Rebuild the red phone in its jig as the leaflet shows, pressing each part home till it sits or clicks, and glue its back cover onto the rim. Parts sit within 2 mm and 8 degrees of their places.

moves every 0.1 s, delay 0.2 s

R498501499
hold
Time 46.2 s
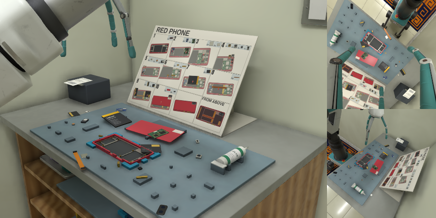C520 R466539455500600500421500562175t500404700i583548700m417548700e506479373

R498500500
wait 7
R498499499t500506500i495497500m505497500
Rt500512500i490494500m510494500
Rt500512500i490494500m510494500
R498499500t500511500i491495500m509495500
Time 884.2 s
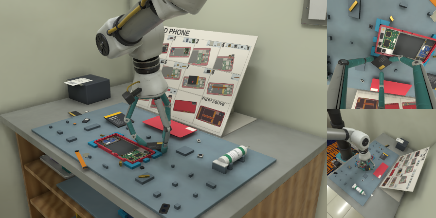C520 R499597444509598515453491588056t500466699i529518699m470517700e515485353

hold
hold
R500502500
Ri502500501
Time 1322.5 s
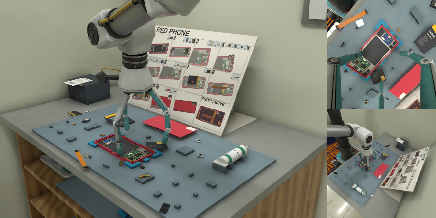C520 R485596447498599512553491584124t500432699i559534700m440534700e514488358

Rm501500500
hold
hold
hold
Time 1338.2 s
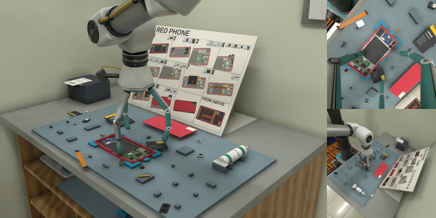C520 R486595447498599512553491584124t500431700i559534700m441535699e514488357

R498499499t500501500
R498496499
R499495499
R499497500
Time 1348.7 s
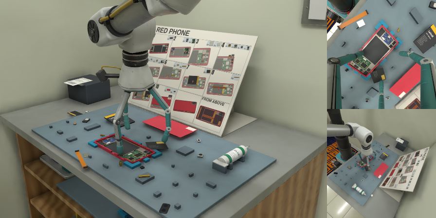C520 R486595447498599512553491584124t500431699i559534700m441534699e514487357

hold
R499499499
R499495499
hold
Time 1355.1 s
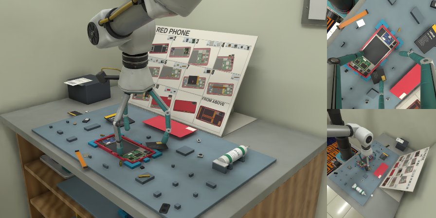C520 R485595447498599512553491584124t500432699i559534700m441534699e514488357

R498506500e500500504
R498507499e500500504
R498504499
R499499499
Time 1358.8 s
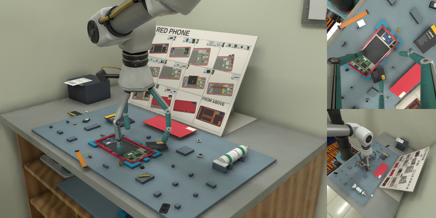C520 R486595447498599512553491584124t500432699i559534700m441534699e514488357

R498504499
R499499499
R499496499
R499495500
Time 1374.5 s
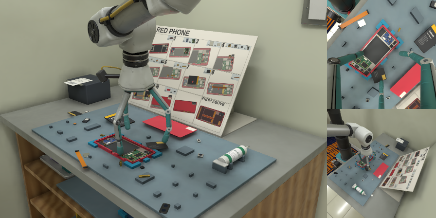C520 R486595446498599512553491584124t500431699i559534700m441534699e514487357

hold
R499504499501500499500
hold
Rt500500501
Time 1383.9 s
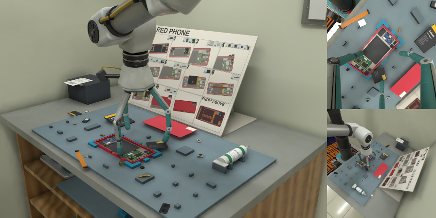C520 R486595446498599512553491584125t500430699i559534700m441536700e514487356

hold
hold
R499505498501500499500m501499500
hold
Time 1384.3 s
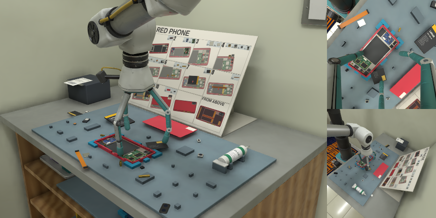C520 R486595447498599512553491584125t500431700i559534700m440535700e514488357

Rt500501500
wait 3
R499504499
R499501499501500500500e501496502
R499498499t500501500e501496501
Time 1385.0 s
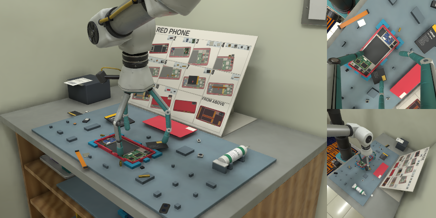C520 R486595447498599512553491584124t500431700i559534700m441535700e514488357

R499497499
R499498499
R498503499
R498507499
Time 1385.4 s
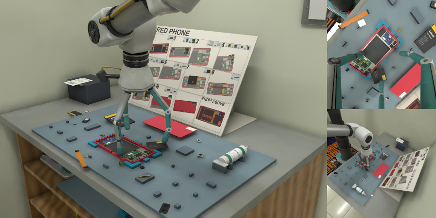C520 R486595446498599512553491584123t500432700i559534700m441534700e514487357

hold
hold
R499504499t500499499
hold
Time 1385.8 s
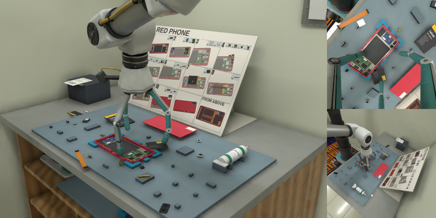C520 R486595447498599513553490584123t500433700i559534700m441534699e514487357

Rt500498500m500501500
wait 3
Rt500498500
R499503498
R499500498
R499497498m500502501
R499496499
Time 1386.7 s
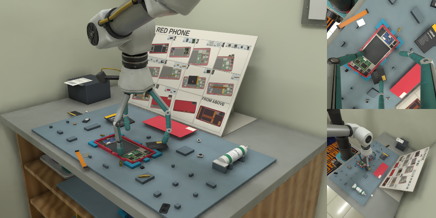C520 R486595447498599512554490584123t500432699i559534700m441534699e514488357

R499498499
R498502499t500498500m500499500
R498507500t500500501
Rt500501500
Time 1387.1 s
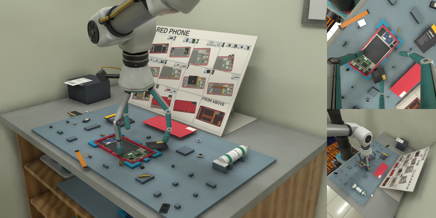C520 R486595446498599512553491584125t500431699i559534700m441536700e514487356

hold
hold
Rm501499500
Rt500501500
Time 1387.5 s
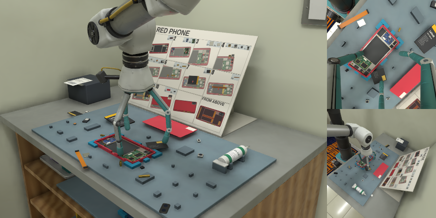C520 R486595447498599512553491584125t500431699i559534700m440535700e514487357

hold
hold
Rt500501501
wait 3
R499501499
R499498499m501498500
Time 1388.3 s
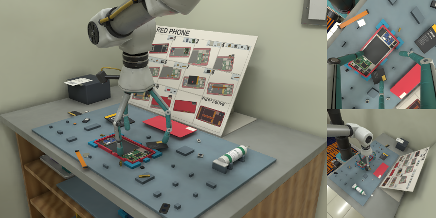C520 R486595447498599512553491584124t500431700i559534700m440535699e514487357

R499497499t500501500
R499498499t500501500m501499500
R499502499m500501500
R498506499
R498507499
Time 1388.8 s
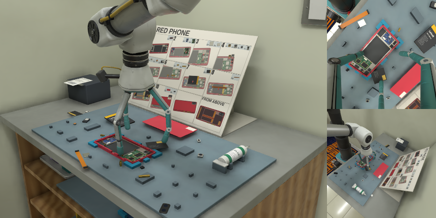C520 R486595446498599512553491584123t500432700i559534700m441533699e514487356

hold
R499504499t500499500
hold
hold
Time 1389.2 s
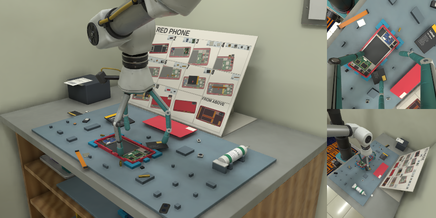C520 R486595446498599513553490584123t500433700i559534700m441534699e514488357

Rm500501501
Rt500498500
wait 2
Rm499501501
R499500498
R499497498m499502501
Rt500498499m499502500
Rt500498499
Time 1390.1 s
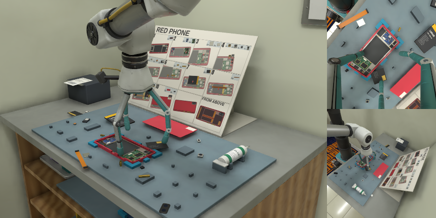C520 R486595447499599512554490584123t500432700i559534700m441534700e514488357

R498503499m500499499
R498506500t500499500
R498507500
hold
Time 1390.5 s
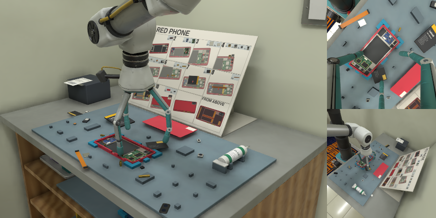C520 R486595446498599512553491584125t500431699i559534700m440535700e514487356

Rm501500500
hold
hold
Rt500500501m501500501
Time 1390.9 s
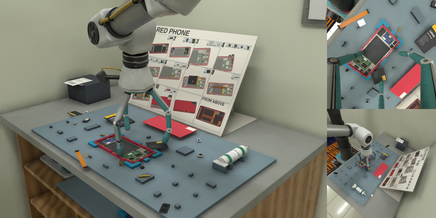C520 R486595446498599512553491584124t500431699i559534700m440534699e514488357

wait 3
R499504499
R499501499
R499498499
hold
hold
R498503499
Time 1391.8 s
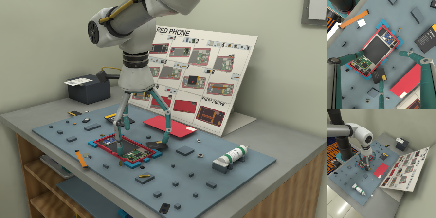C520 R486595446498599512553491584124t500431700i559534700m441534700e514488357

R498506499e500500505
R498507499
hold
hold
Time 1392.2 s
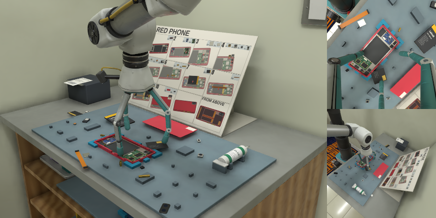C520 R486595446498599512553491584124t500431700i559534700m441534700e514488356

Rt500501500
hold
R499505499m499500500
hold
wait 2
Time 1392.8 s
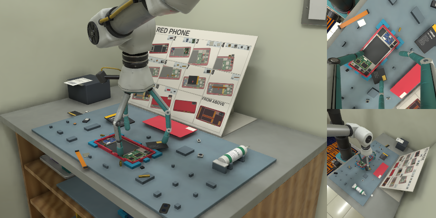C520 R486595446498599512553491584124t500431699i559534700m441534699e514487357

R499504499
R499501499
R499498499
R499497499
R499498499
R499503499
R499507499m501500500
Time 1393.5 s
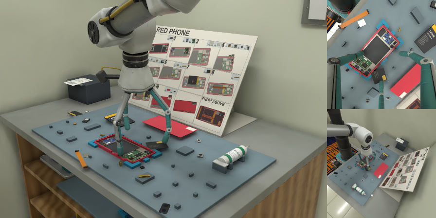C520 R486595446498599512553491584124t500432700i559534700m440534700e514487357

hold
R498505499
Rt500499500
hold
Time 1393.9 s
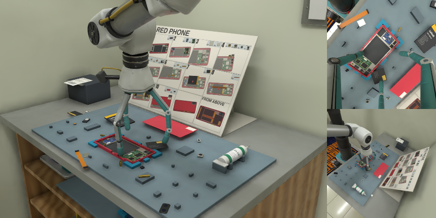C520 R486595446498599512554491584124t500432700i559534700m440534699e514487357

hold
R499504498500499500500
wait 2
Rt500498500m502501501
hold
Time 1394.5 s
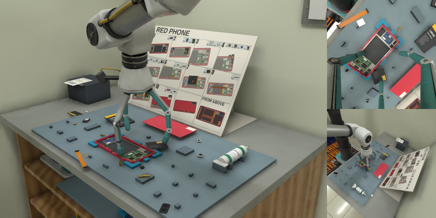C520 R486595447499599512554490584123t500432700i559534700m440534699e514488357

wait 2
R499503498
R499500498500499501500
R499497498t500497500m502502500
hold
Rm500500499
R498503499m499499500
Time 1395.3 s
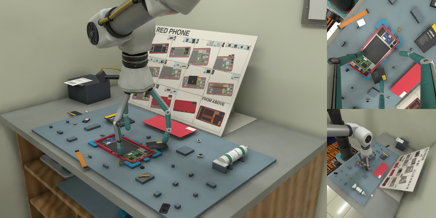C520 R486595446498599512554490584124t500431700i559534700m442535700e514487357

R498507500t500499500
hold
Rt500499500
hold
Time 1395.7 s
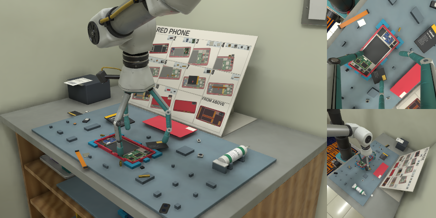C520 R486595446498599512553491584124t500431700i559534700m441535700e514487357

R498505498t500500499
Rt500500499m499499500
Rt500501500
Rt500500501
hold
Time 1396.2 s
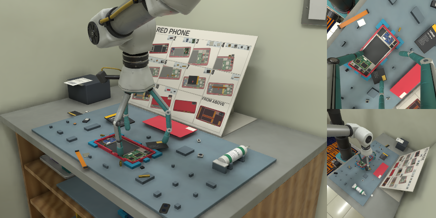C520 R486595446498599512553491584124t500431699i559534700m441535699e514487357

Rt500500501
R499504498
R499501498m500498500
R499498499
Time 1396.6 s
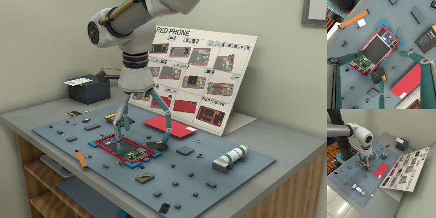C520 R486595446498599512553491584124t500431699i559534700m441535699e514487357

R499497499
R499499499
R498503499m500501500
R498507499
hold
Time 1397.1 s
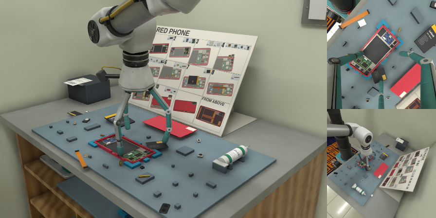C520 R486595446498599512553491584124t500431700i559534700m440533699e514487356

R499505499
hold
hold
hold
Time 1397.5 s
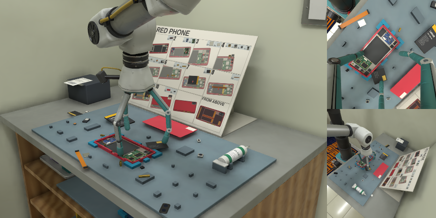C520 R486595446498599512553491584124t500432700i559534700m441534699e514487357

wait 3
Rm500500501
hold
R499501499
R499498499
hold
hold
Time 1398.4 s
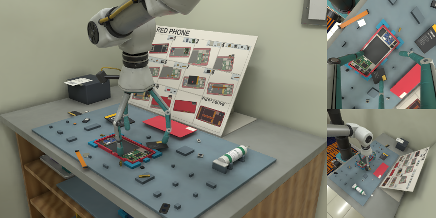C520 R486595446498599512553491584124t500432700i559534700m441534700e514487357

R498503499
R498506499
R498507499t500500499m500500499
hold
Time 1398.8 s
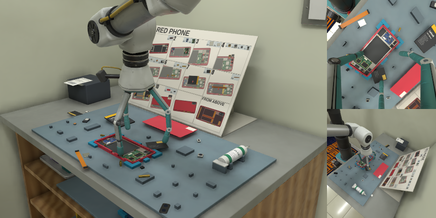C520 R486595446498599512553491584124t500431700i559534700m441534700e514487356

R499505499
hold
Rt500499501
Rm501500501
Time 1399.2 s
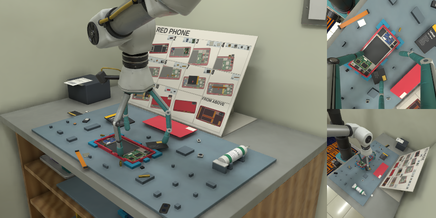C520 R486595446498599512553491584124t500432699i559534700m440534699e514488357

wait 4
R499501499
R499498499
R499497499
R499498499
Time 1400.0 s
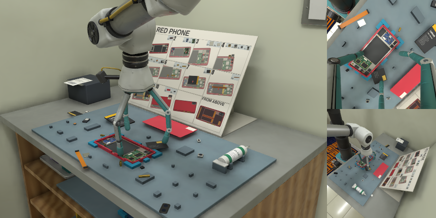C520 R486595446498599512553491584124t500432699i559534700m441534699e514488357

hold
R498500500500500500500
hold
hold
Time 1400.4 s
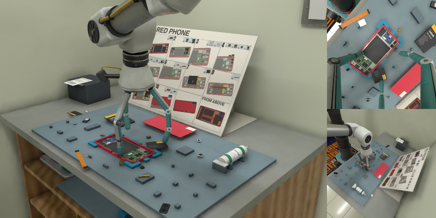C520 R486594446498599512553491584124t500431700i559534700m441534700e514487356

Rt500501500
hold
R498502499
R498506499
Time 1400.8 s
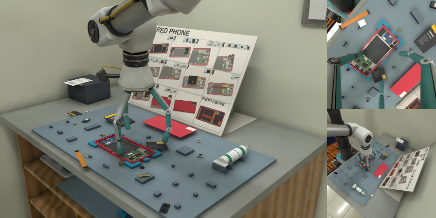C520 R486594446498599512553491584124t500431700i559534700m441534700e514487356

R498507499
R499506500500500499500
Rt500499500e500499504
R499504499
